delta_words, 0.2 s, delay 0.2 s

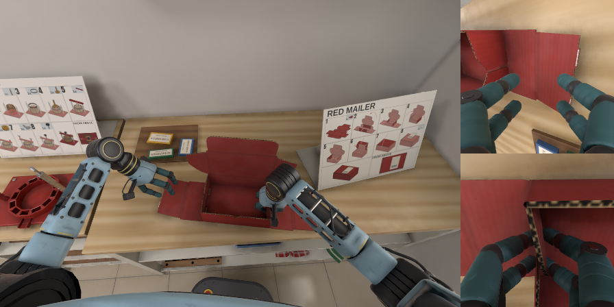R 131 666 267, 1 99 11, -99 0 10, 0, tips 18 -1 128, 19 12 130, -19 7 128, -19 -7 128. L -211 607 302, 50 87 -5, -86 50 9, 42, tips 19 30 131, 19 -28 131, -19 -28 131, -19 33 132. Base. Head 6 54. Camera 689, 0 81 59, 100 0 0

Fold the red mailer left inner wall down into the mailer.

R down 5 away 1 tipaway 1t500514493i500481491m500490495r500510495 L left 15 down 52 away 1 tipleft 4 open 2t500500500i500497500m500497500r500497499 B500500500
